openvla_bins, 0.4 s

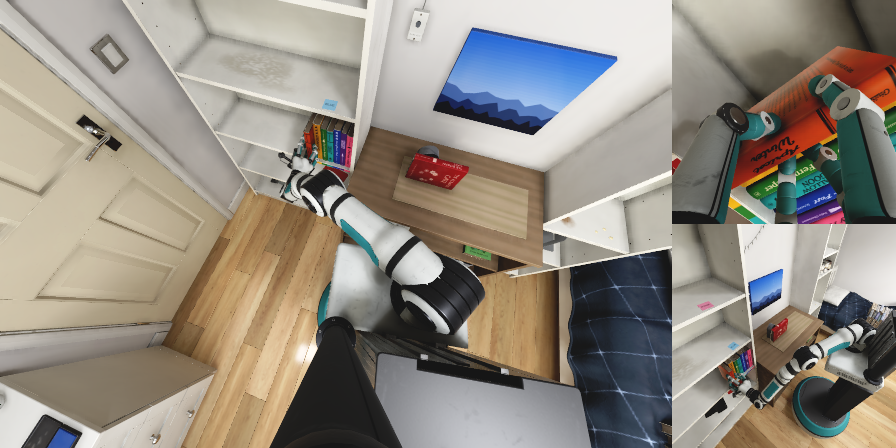R -123 -358 1042, 30 -90 33, 95 28 -10, 26, tips 0 -18 145, 50 -20 154, 11 19 147, -10 19 146, -49 -19 154. Base. Camera 904, 0 -36 -93

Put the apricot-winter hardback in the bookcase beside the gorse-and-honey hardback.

127 129 127 128 128 128 46 128 121 132 128 127 128 131 135 130 125 135 131 128 127 128 128 128 128
